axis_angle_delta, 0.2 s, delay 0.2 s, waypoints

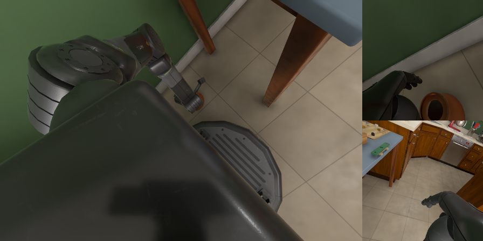R 449 -235 930, 7 25 -97, 96 -26 0, 96, tips 15 -12 123, 23 103 125, 7 106 126, -10 40 66, -22 39 60. L 174 389 116, 0 0 -100, 25 -97 0, 96, tips 15 14 122, 21 -107 124, 4 -108 124, -12 -108 121, -28 -106 101. Base. Head 49 66. Camera 261 45 987, -22 31 -93, 65 -66 -38

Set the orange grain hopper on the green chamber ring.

right position: 0.0 0.0 -0.1; rotation: -0.09 0.23 0.97 0.2; thumb: 0.0 0.0 0.0; index: 0.0 0.3 -0.1; middle: 0.0 0.0 0.0; ring: 0.0 0.0 0.0; little: 0.0 0.0 0.0
left position: -0.3 0.0 -3.5; rotation: -0.01 0.04 1.00 1.8; thumb: 0.0 -0.8 0.2; index: 0.0 0.4 0.1; middle: 0.0 0.0 0.1; ring: 0.0 0.3 0.1; little: 0.0 0.3 0.2
base: 0.0 0.0 0.0
head: -0.1 -0.1
